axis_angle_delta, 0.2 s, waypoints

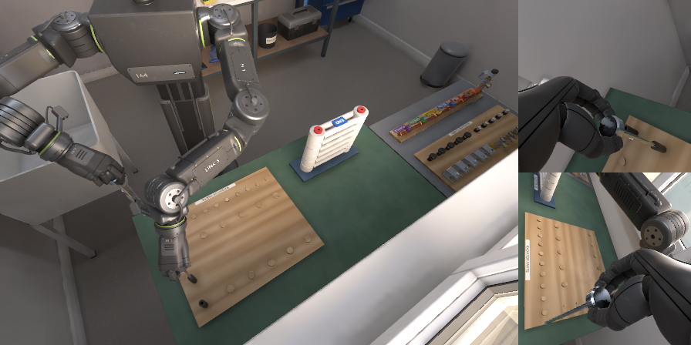R 496 -99 1128, 0 0 -100, 34 94 0, 23, tips 12 20 104, 20 55 106, 5 55 105, -9 36 47, -18 35 43. L 688 28 1016, 0 0 -100, -99 10 0, 23, tips 13 -18 104, 20 -54 105, 5 -54 105, -8 -34 53, -18 -33 48. Base. Camera 853 191 1642, -53 10 -84, 14 99 2

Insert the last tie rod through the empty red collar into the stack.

right position: 0.0 0.0 0.1; gripper: 0.8; thumb: 0.2 1.9 -0.5; index: -0.2 -1.0 -0.3; middle: -0.1 -0.9 -0.4; ring: 0.0 0.0 0.0; little: 0.1 -0.1 0.1
left position: 0.0 -0.1 4.1; gripper: 0.8; thumb: 0.1 -1.5 -0.3; index: -0.1 0.7 -0.2; middle: 0.0 0.8 -0.3; ring: 0.0 0.0 -0.1; little: 0.1 0.0 -0.2
base: 0.0 0.0 0.0
